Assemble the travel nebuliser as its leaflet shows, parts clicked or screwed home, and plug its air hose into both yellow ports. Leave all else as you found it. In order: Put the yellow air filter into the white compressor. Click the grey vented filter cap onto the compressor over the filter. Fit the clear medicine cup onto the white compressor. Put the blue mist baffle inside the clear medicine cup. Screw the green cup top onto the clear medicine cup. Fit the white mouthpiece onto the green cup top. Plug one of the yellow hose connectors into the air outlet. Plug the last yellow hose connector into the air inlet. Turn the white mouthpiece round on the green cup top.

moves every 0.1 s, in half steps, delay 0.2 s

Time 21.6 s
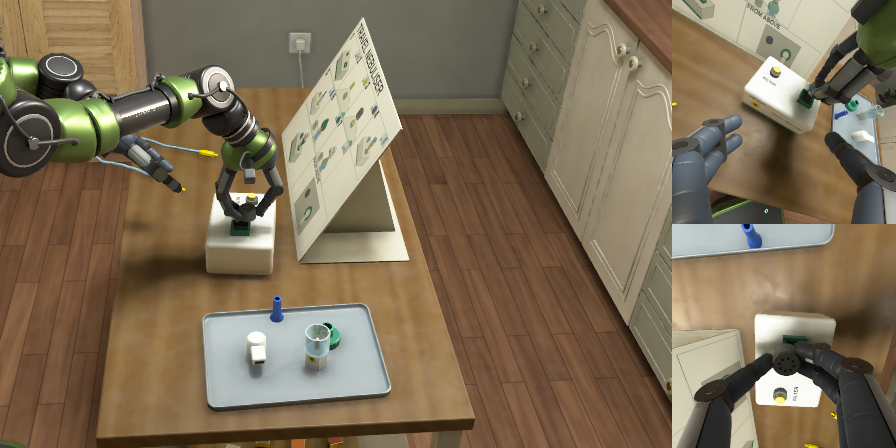C536 R472711558500600500403500474021t500481645i512519646m488519647e406634486 L437703560570571500534466412090t500554646i512447646m488447646e316641543

R497508574502456499500
R498512539502472501500
R498510516502486501500
R497508503500494500500
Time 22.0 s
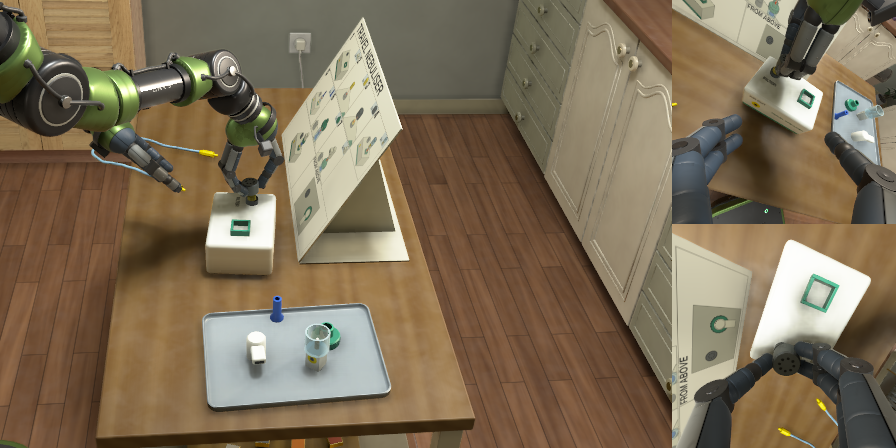C536 R472712573500600500414500450021t500481645i512519646m488519647e411628496 L437703560570571500534466412090t500554646i512447646m488447646e316641543

R498502499
hold
hold
R502502499503500505500
R505506497504500507500
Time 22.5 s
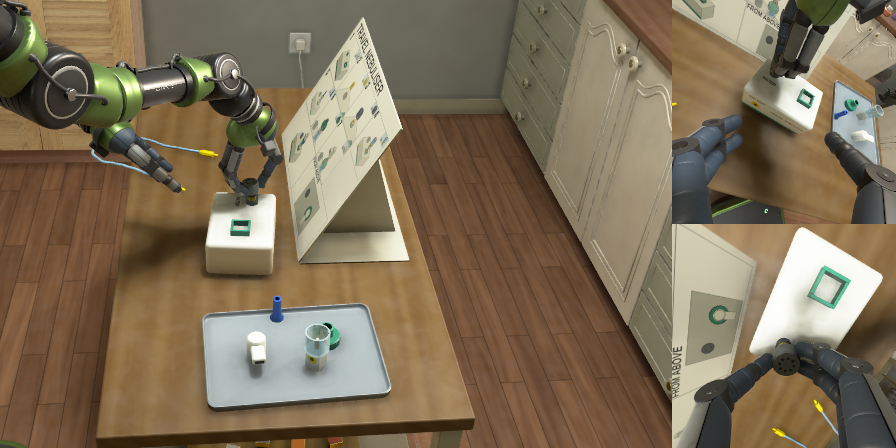C536 R472713574500600500415500447021t500481645i512519646m488519647e411627497 L437703560570571500534466412090t500554646i512447646m488447646e316641543

R505510497504500507500
R503512497
R501514498
R499516498
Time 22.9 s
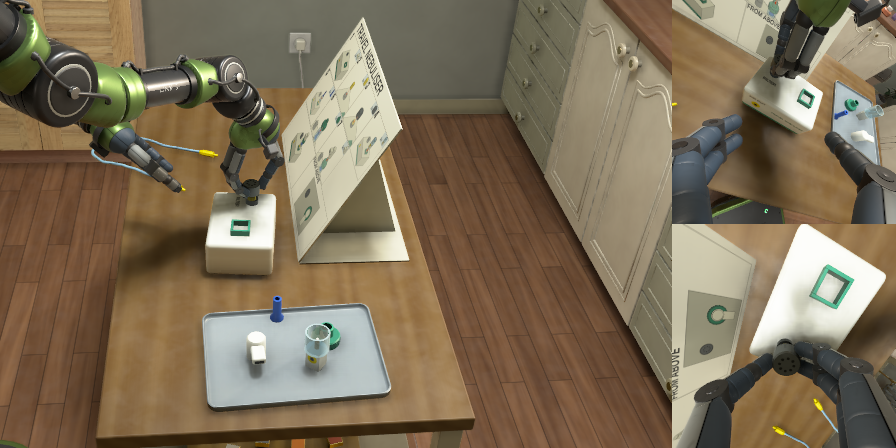C536 R472714574497600502415498447021t500481645i512519646m488519647e413626498 L437703560570571500534466412090t500554646i512447646m488447646e316641543

R499518498
R499518498
hold
hold
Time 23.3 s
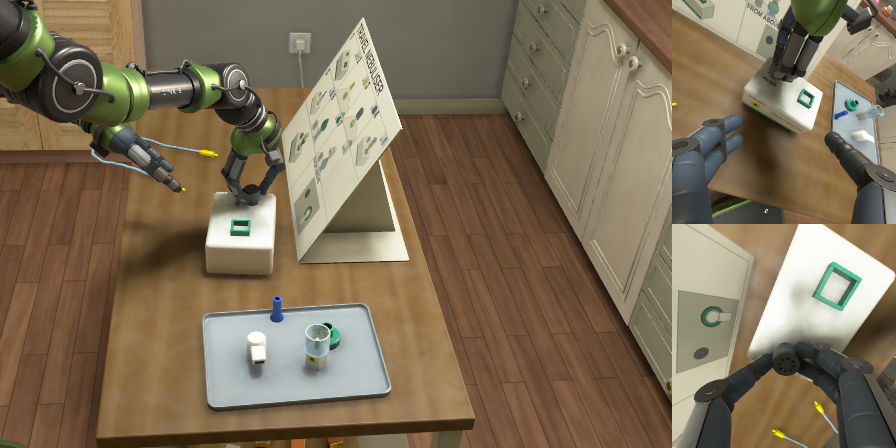C536 R473717574496600502415498447021t500481645i512519646m488520647e414625499 L437703560570571500534466412090t500554646i512447646m488447646e316641543

hold
hold
hold
hold
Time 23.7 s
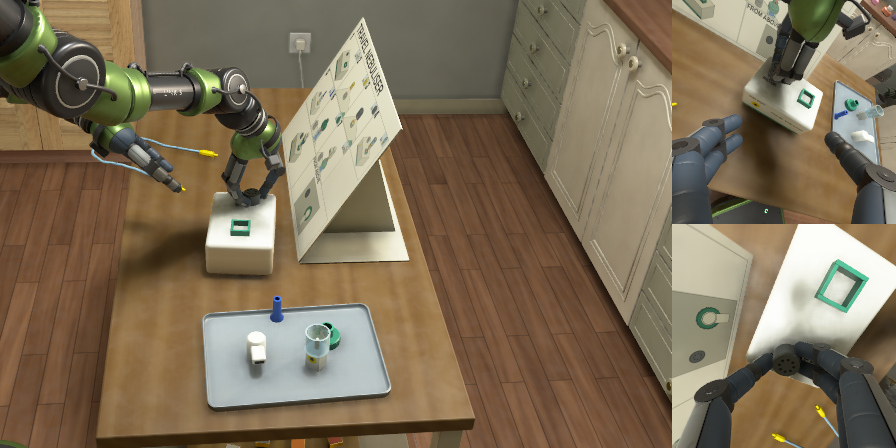C536 R473719574496600502415498447021t500481645i512519646m488519647e415624500 L437703560570571500534466412090t500554646i512447646m488447646e316641543

hold
Rt500507498i500496499m500493498
R501500498500498500500t500502500i500499500m500498500
Rt500499500i500501500m500501500
R501498498500496500500t500498500i500502500m500502500
R499498498500496500500t500497500i500503500m500503500
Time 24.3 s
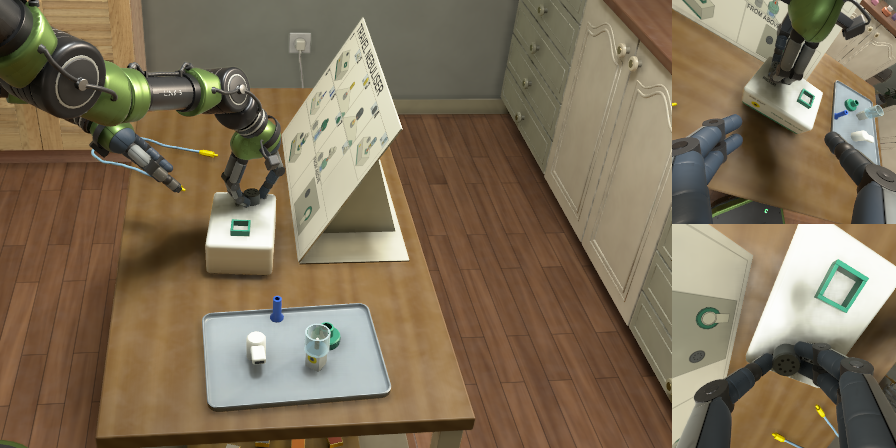C536 R473719574496600502415498447022t500481646i512520646m488520647e415624500 L437703560570571500534466412090t500554646i512447646m488447646e316641543

R498498499500496500500t500496500i500504500m500504500
R498498499500496500500t500491500i500509500m500508500
Ri500506500
R499490498m500504499
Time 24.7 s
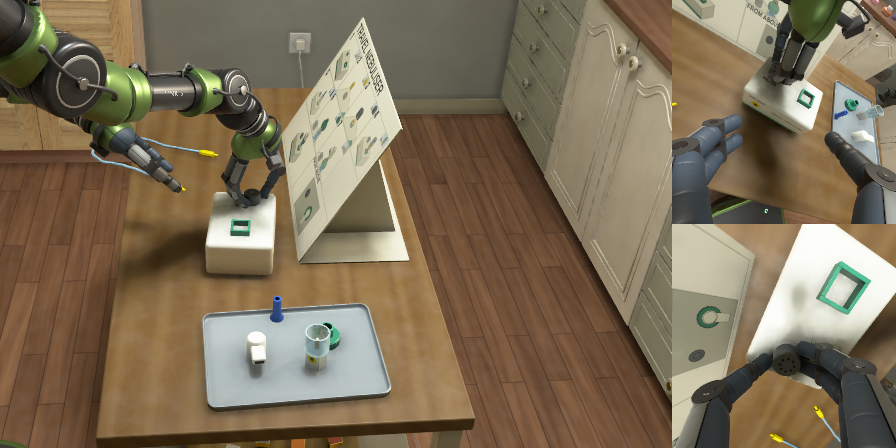C536 R473719574496600502417498445032t500476646i512525646m488525647e415624500 L437703560570571500534466412090t500554646i512447646m488447646e316641543

R499484498
R495476497
R491472494
R483472487500498500500
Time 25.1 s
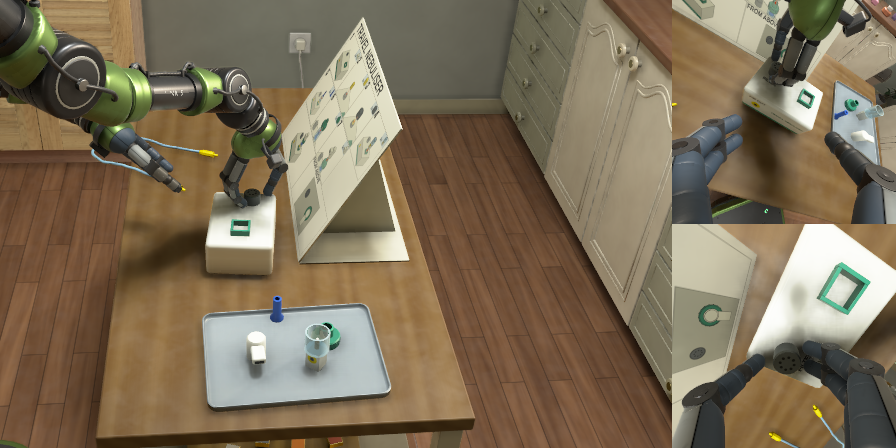C536 R473717574496600502417498444041t500470646i512528646m488529646e414625499 L437703560570571500534466412090t500554646i512447646m488447646e316641543

R475476483
R467486477
R465494476
R470502480
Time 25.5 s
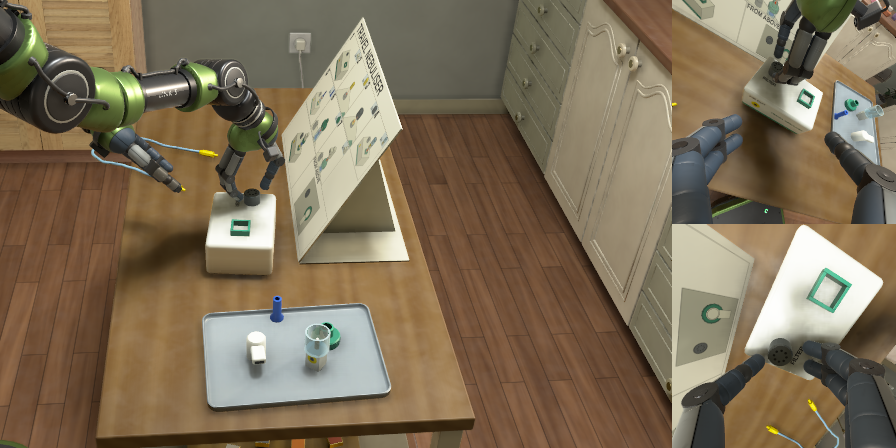C536 R470713572496600502417498444041t500470646i512529646m488529646e410629494 L437703560570571500534466412090t500554646i512447646m488447646e316641543

R479508484
R488514491
R493516496
R495522497
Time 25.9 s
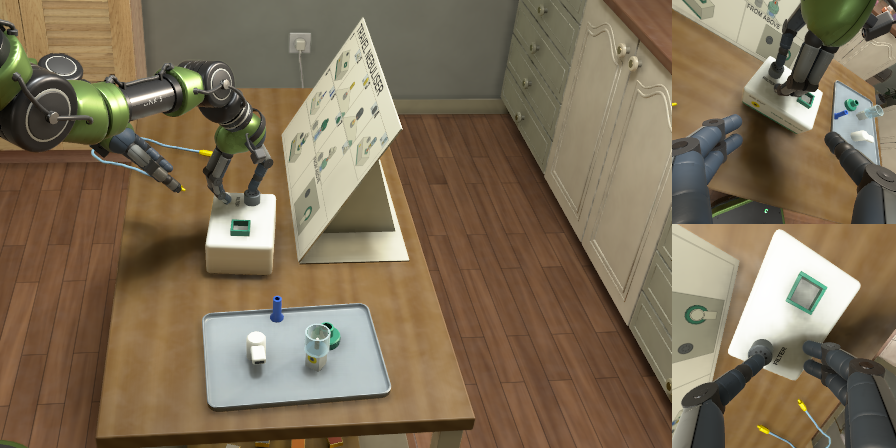C536 R466713569496600502417498444042t500470646i512529646m488529646e407632490 L437703560570571500534466412090t500554646i512447646m488447646e316641543

R495526497499500502500
R493526494
Rt500498501
hold
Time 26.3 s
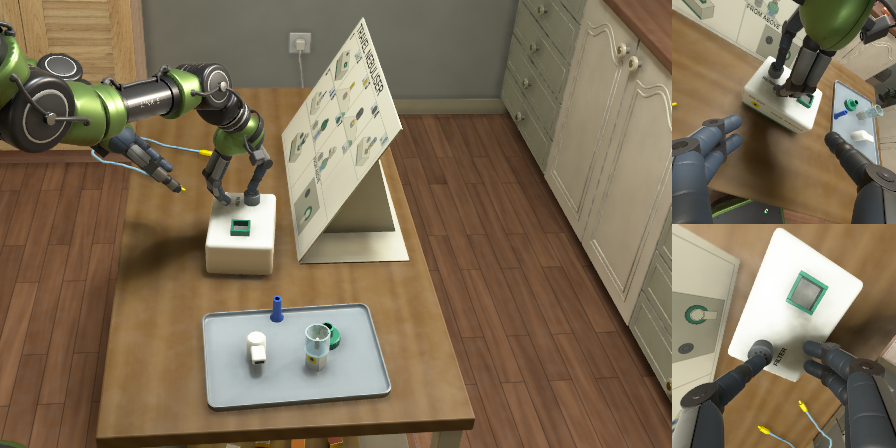C536 R466714569498600503417500444040t500472645i512529646m488529646e407632490 L437703560571571500534466412090t500554646i512447646m488447646e316641544

Rt500497501
Rt500496502
hold
R491526494t500496503
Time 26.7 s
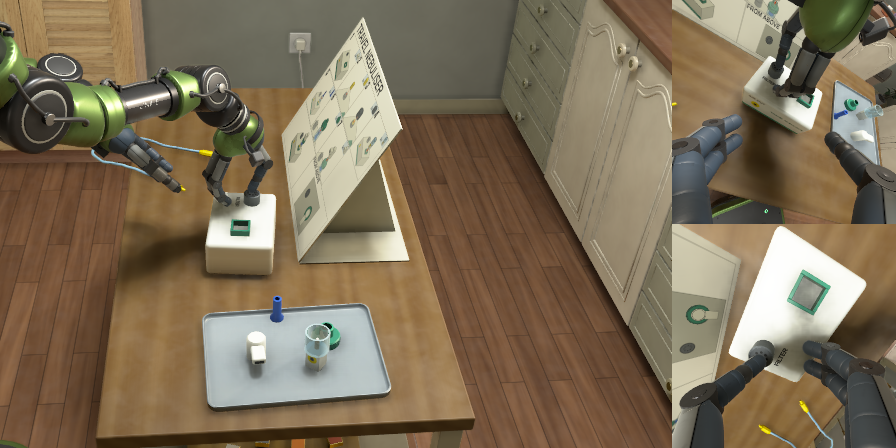C536 R466714570499600504417501444040t500472644i512529646m488529646e407632490 L437703560570571500534466412090t500554646i512447646m488447646e317641544

R491532494
R491536494t500495503
R492538492
R489538493
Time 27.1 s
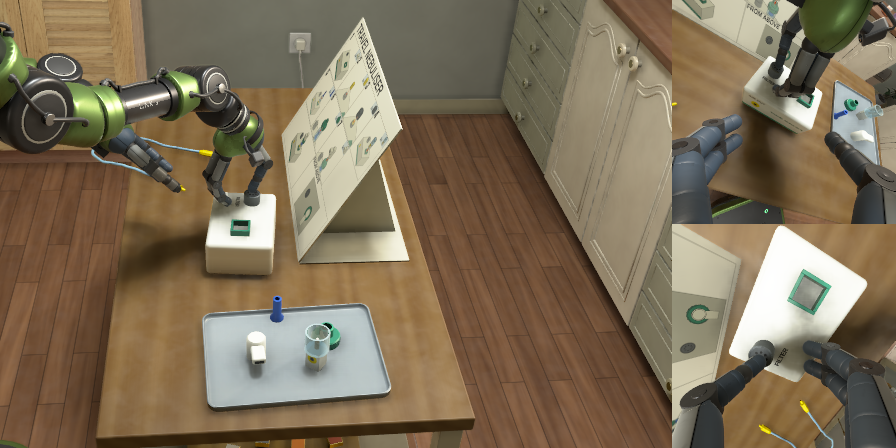C536 R467714570499600504417502444039t500472644i512529646m488529646e407632490 L437703560571571500534466412090t500554646i512447646m488447646e317641544

Rt500493503
R490538491t500492503
hold
Rt500491504
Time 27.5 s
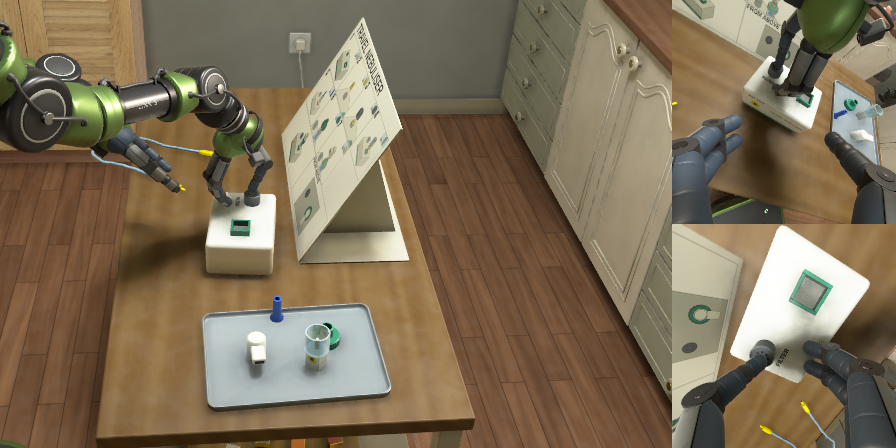C536 R467715570500600505417503444039t500473644i512529646m488529646e407632490 L437703559571571500534466412090t500554646i512447646m488447646e317641544

Rt500490504
R489536493t500485503i500504500m500504500
R489528493t500475502i500512500m500512500
R491518494t500472501
R493506494t500472501
R499494498t500472500
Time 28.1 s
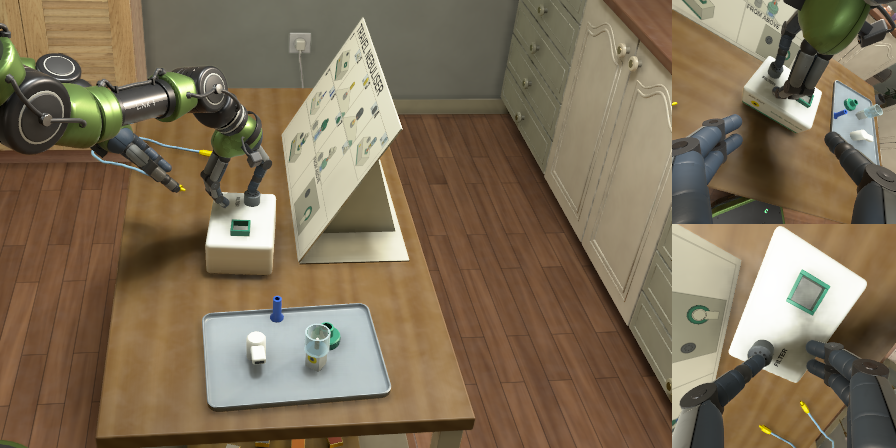C536 R466714569500600504417502444052t500468645i512537647m488537646e406632490 L437703559571571500534466412090t500554646i512447646m488447646e316641544

R504484493496502507500t500480499
R510470484499506504500t500494499
R519466453504516501500t500511500
R532472417509526498500t500516500
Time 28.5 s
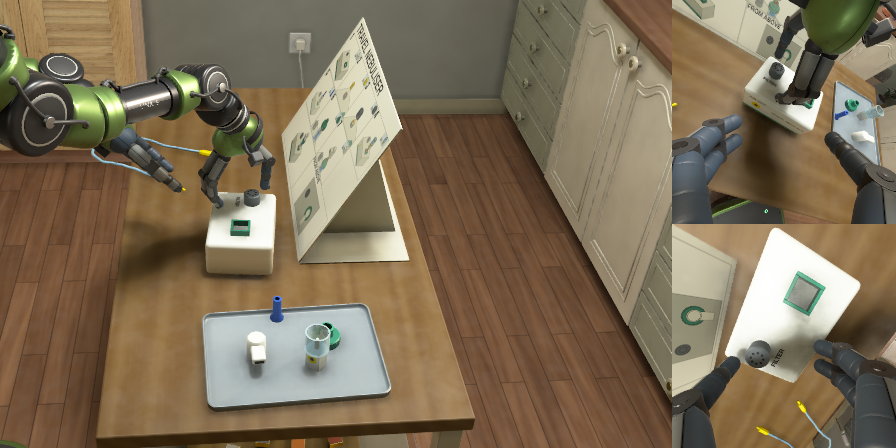C536 R466713569496600502417498445082t500441645i512540646m488540646e406633489 L438703560570571500534466412090t500554646i512447646m488447646e316642544

R549482385513534497500t500515500
R562492366515538498500
R569500355515538498500
R572504352513538497500
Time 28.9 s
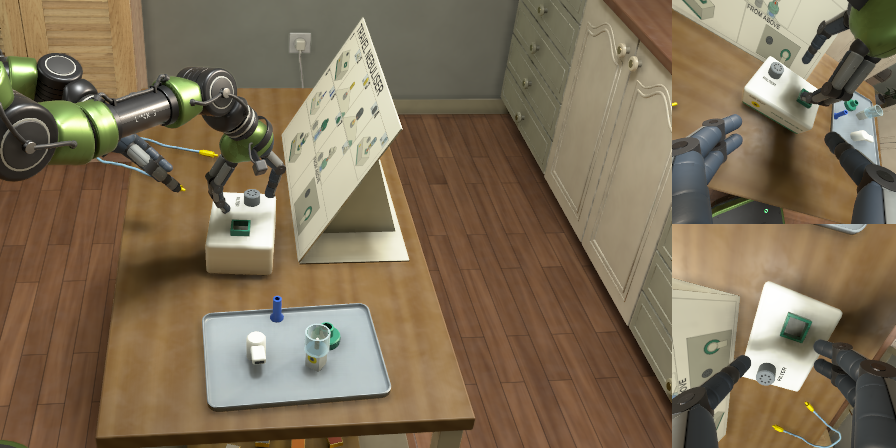C536 R475709550498599510408503462066t500458645i512540646m488540646e402637477 L437703560571571500534466412090t500554646i512447646m488447646e316641543

R571506349513538499500
R571506349513536499500
R569508349515536500500
R571510349515536500500
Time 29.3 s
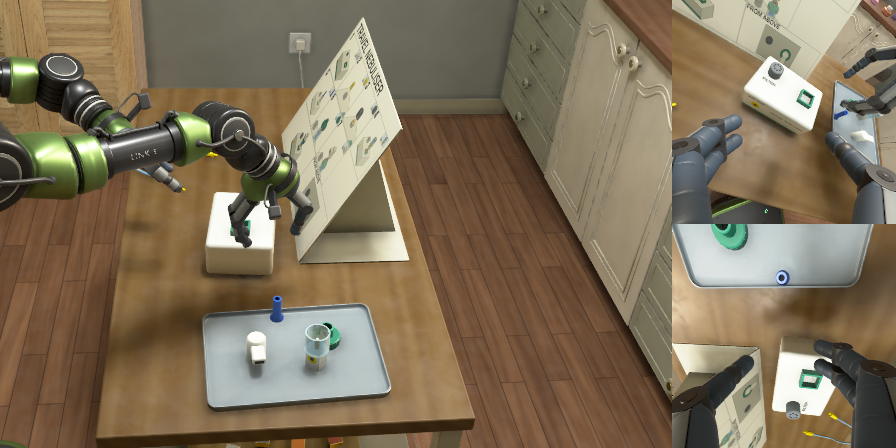C536 R486710529501598517402504480065t500458645i512540646m488540646e398640466 L437703560570571500534466412090t500554646i512447646m488447646e316641543

R571514349516540502500
R570516353515542504500
R561520369517542505500
R549522393515540504500
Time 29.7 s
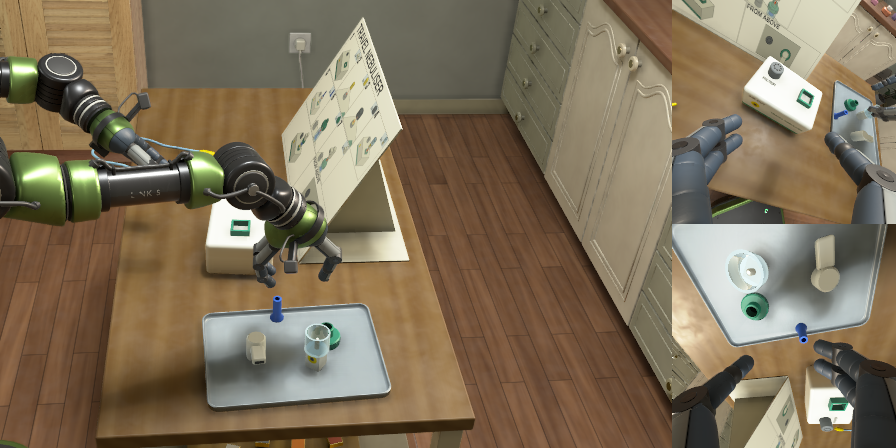C536 R498712504504596526400504502065t500458645i512540646m488540646e398640461 L437703560570571500534466412090t500554646i512447646m488447646e316641543

R532522428514532504500
R518520457510522503500
hold
R500506494502506501500
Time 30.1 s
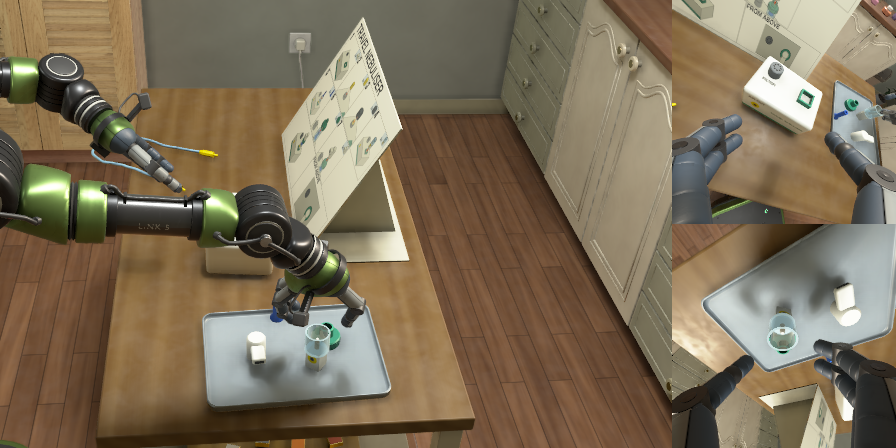C536 R505716490507594534403500522065t500458645i512540646m488540646e402639459 L437703560570571500534466412090t500554646i512447646m488447646e316641543

hold
hold
hold
R498506499t500504500i500496500m500496500
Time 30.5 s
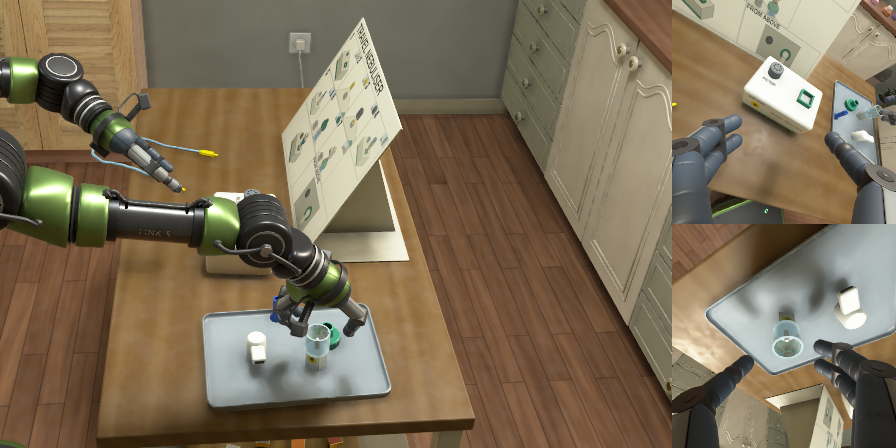C536 R505717489508594534403500524065t500458645i512540646m488540646e402639459 L437703560570571500534466412090t500554646i512447646m488447646e316641543

R496516499t500505500i500495500m500495500
R494528500t500505500
R494536500t500505500i500495500m500495500
R494536500t500505500i500495500m500495500
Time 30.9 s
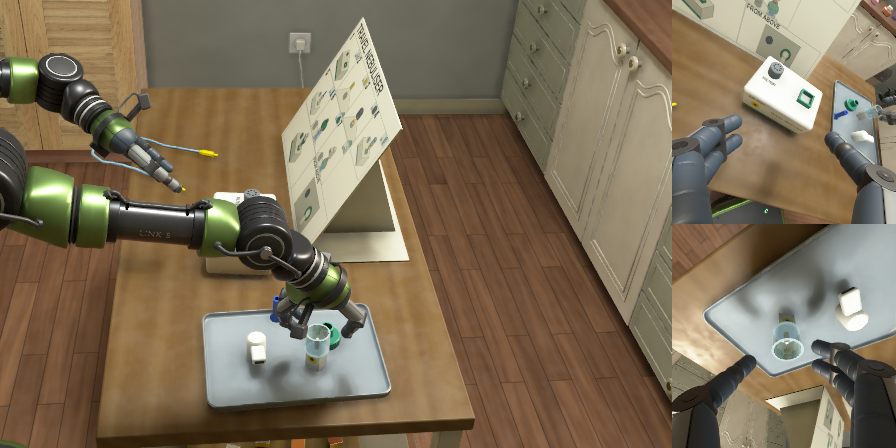C536 R505720490508594534403499524056t500463645i512536647m488536646e403639459 L437703560570571500534466412090t500554646i512447646m488447646e316641543

R494530500t500505500i500495500m500495500
R494522500t500505500i500495500m500495500
R496514499t500505500i500495500m500495500
Rt500505500i500495500m500495500
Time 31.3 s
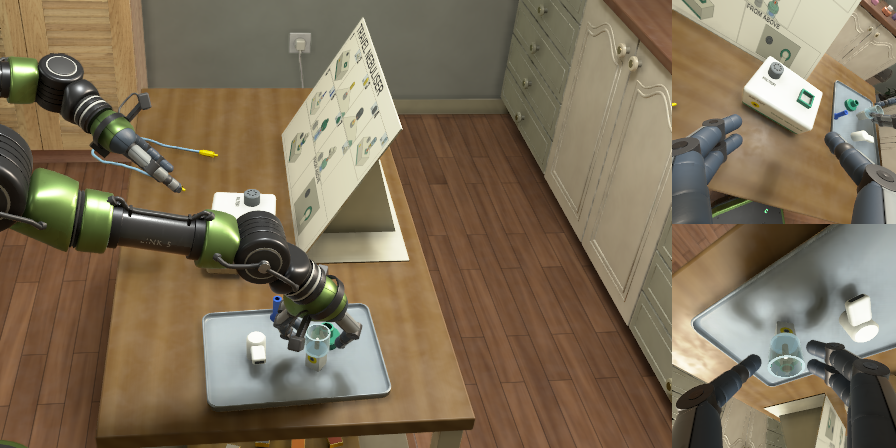C536 R504725490508594534403499524047t500468645i512531647m488531646e404639460 L437703560570571500534466412090t500554646i512447646m488447646e316641543

Rt500505500i500495500m500495500
Rt500505500i500495500m500495500
Rt500505500i500495500m500496500
Rt500505500i500495500m500496500
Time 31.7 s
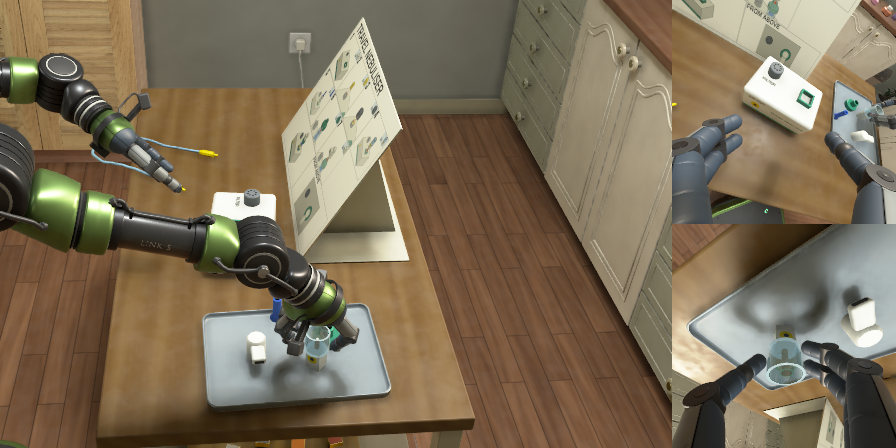C536 R504726490508594534403500524035t500473645i512526647m488526646e404639460 L437703560570571500534466412090t500554646i512447646m488447646e316641543

Rt500501500i500499500m500499500
Rt500512496i500491497m500491497
Rt500524490i500482494m500482494
Rt500532484i500475490m500475490
Rt500530485i500475490
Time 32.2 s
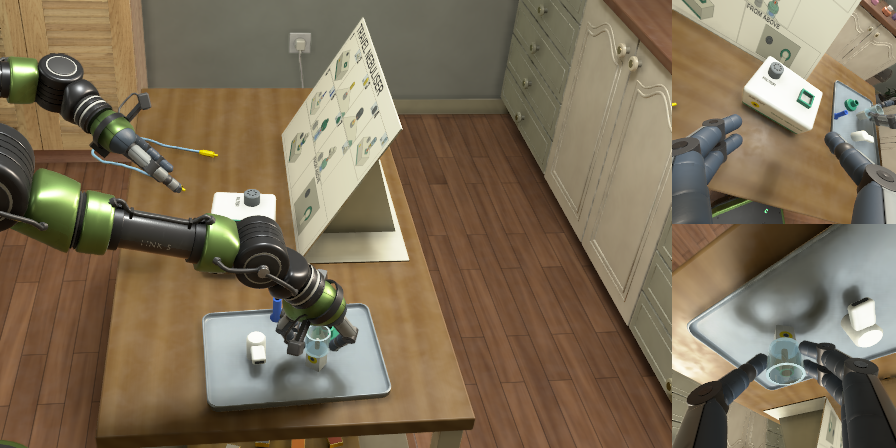C536 R504726489508594534403500524030t500477645i512523646m488524646e404639460 L437703560570571500534466412090t500554646i512447646m488447646e316641543

R498492501t500529486i500474490m500474491
R495484503
R488470515498508499500t500528487m500474490
R476458535498520501500
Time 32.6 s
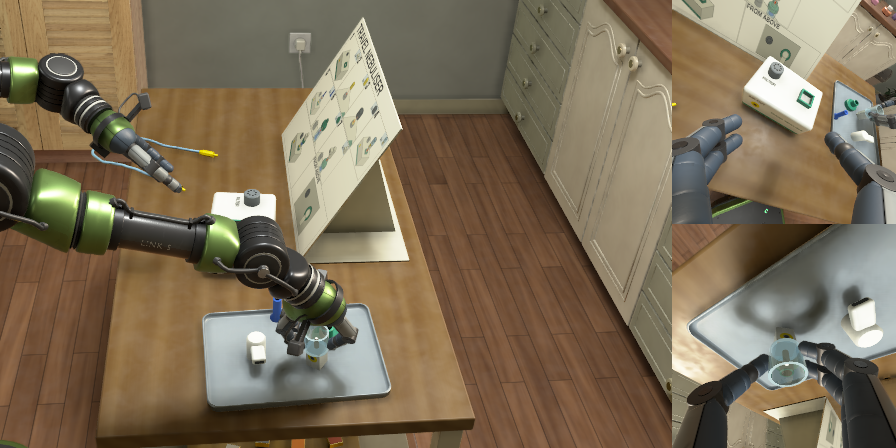C536 R504725490508594534403500524028t500478644i512524646m488524646e404639460 L437703560570571500534466412090t500554646i512447646m488447646e316641543

R461448562495534503500
R447444591495544503500
R434444609495550503500
R430446622496552501500
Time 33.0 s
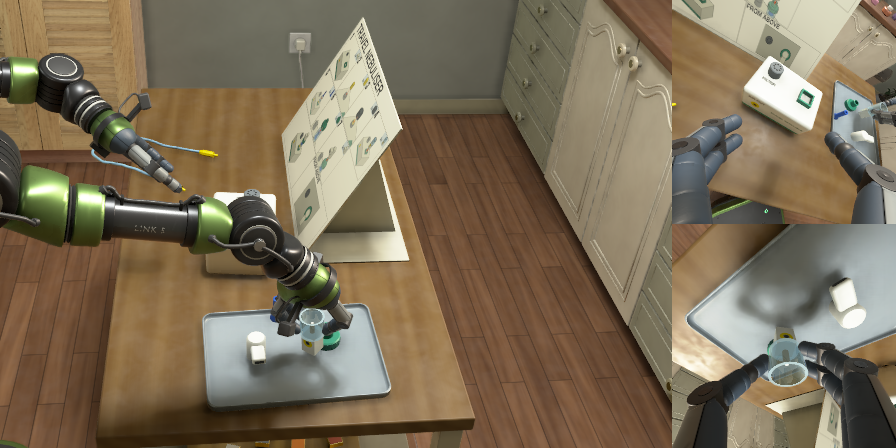C536 R500719496510595531406499535028t500478644i512523646m488524646e398640461 L437703560570571500534466412090t500554646i512447646m488447646e316641543

R427450626496552499500
R427454628498552499500
R425458627500552500500
R423462628500552500500
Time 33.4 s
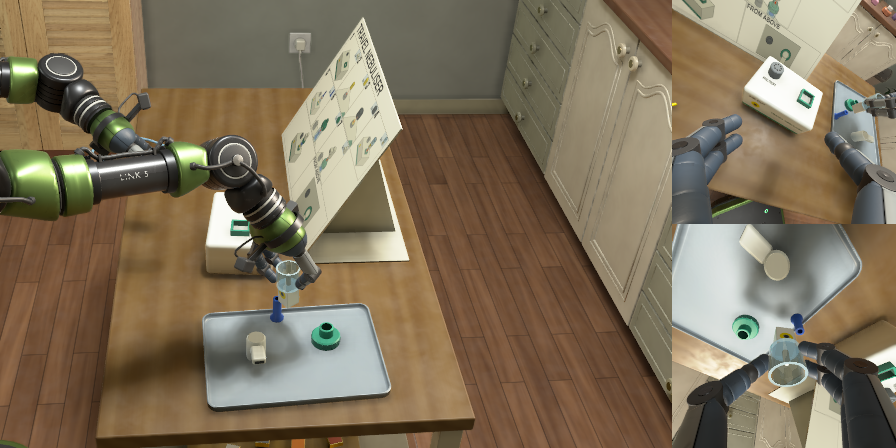C536 R489711516518595524420500560028t500478644i512523646m488524646e395640465 L437703560570571500534466412090t500554646i512447646m488447646e316641543

R423464628501554498500
R423468628502556499500
R430478616503556497500
R444492593503554497500
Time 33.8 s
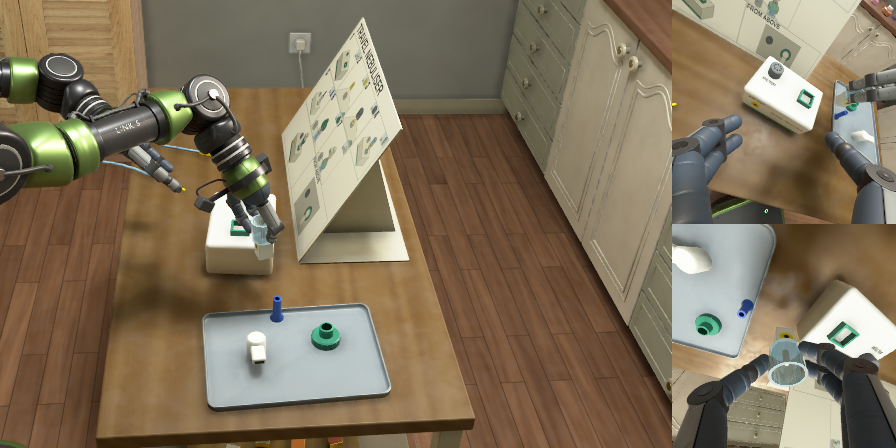C536 R477705536526595517442501581028t500478644i512523646m488524646e399638477 L437703560570571500534466412090t500554646i512447646m488447646e316641543

R463502561503544497500
R479510532502530499500
R491510512
R496506501502506501500
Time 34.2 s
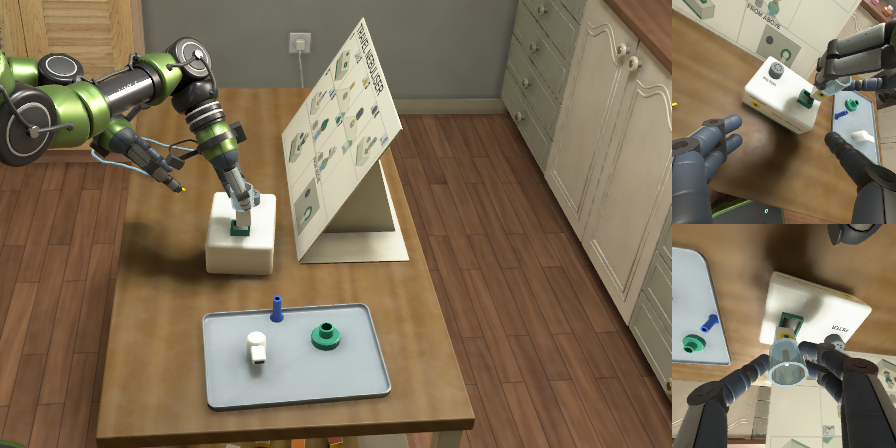C536 R468704551533594510469501595028t500478644i512523646m488524646e402633489 L437703560570571500534466412090t500554646i512447646m488447646e316641543

hold
hold
hold
R503500497504496507500
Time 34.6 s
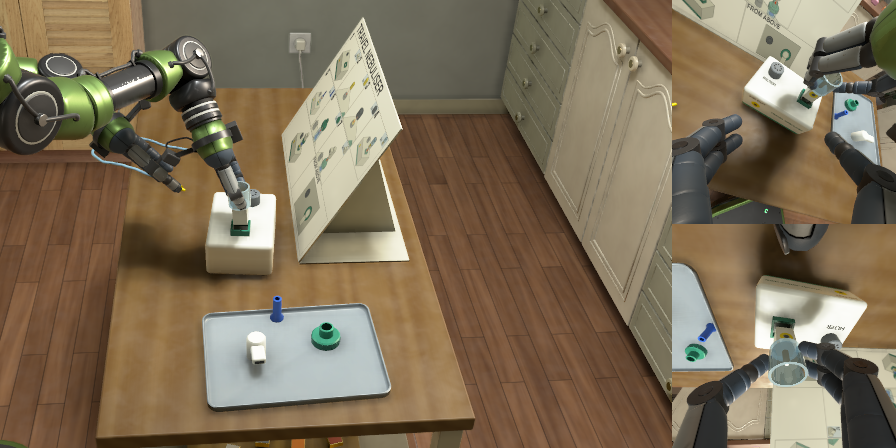C536 R468705552533594510472500596028t500478644i512523646m488524646e403633490 L437703560570571500534466412090t500554646i512447646m488447646e316641543

R508502494507492514500
R508506492507494514500
R504508493
R499512496
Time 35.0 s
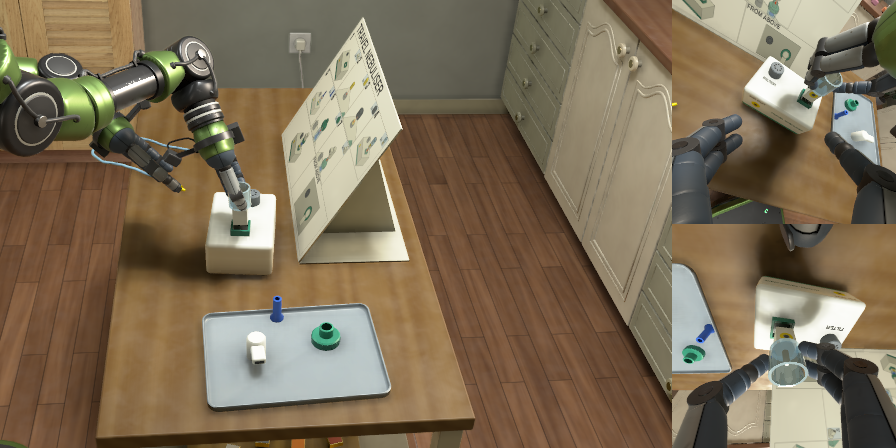C536 R469705552528595513469496595028t500478644i512523646m488524646e404633489 L437703560570571500534466412090t500554646i512447646m488447646e316641543

R499516498t500527488i500473489m500473489
R498518499
R498520499
R498518499
